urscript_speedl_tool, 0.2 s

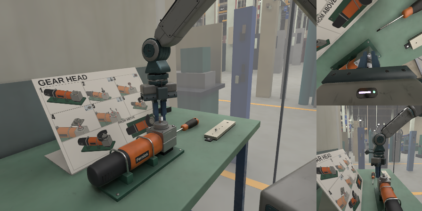R -6 209 613, 0 100 0, 95 0 31, 12. Base. Camera 313, -1 25 97, 100 6 0

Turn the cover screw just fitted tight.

speedl(in_tool([-0.006, -0.011, -0.005, -0.01, 0.01, -0.88]), a=5)
rq_move(227)
set_base([0.000, 0.000, 0.00])
